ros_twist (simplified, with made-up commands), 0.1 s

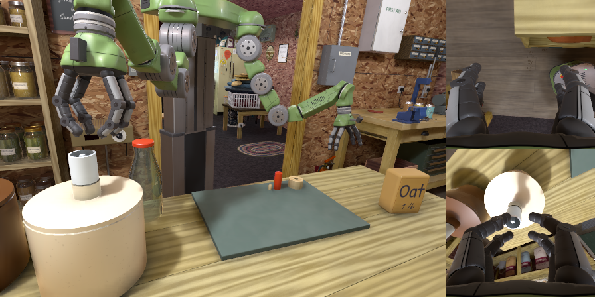R 451 -627 286, 11 -13 -99, 76 65 0, 28, tips 19 -23 146, 18 21 145, -18 21 145, -18 -21 145. L 502 442 70, 21 1 -98, -37 -93 -9, 126, tips 18 74 147, 18 -74 147, -18 -74 147, -18 74 147. Base. Camera 900 -769 396, -67 67 -31, 70 71 4

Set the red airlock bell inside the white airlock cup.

right_twist: {linear: {x: 0.027, y: 0.232, z: -0.030}, angular: {x: -0.15, y: -0.08, z: 0.31}}
right_gripper: {position: 0.034}
right_thumb: {thumb_x: 0.000, thumb_y: 0.000, thumb_z: 0.000}
right_index: {index_x: 0.000, index_y: 0.000, index_z: 0.000}
right_middle: {middle_x: 0.000, middle_y: 0.000, middle_z: 0.000}
right_ring: {ring_x: 0.000, ring_y: 0.000, ring_z: 0.000}
left_twist: {linear: {x: 0.001, y: 0.004, z: -0.002}, angular: {x: 0.00, y: 0.00, z: 0.00}}
left_gripper: {position: 0.126}
left_thumb: {thumb_x: 0.000, thumb_y: 0.000, thumb_z: 0.000}
left_index: {index_x: 0.000, index_y: 0.000, index_z: 0.000}
left_middle: {middle_x: 0.000, middle_y: 0.000, middle_z: 0.000}
left_ring: {ring_x: 0.000, ring_y: 0.000, ring_z: 0.000}
cmd_vel: {linear: {x: 0.000, y: 0.000}, angular: {z: 0.00}}
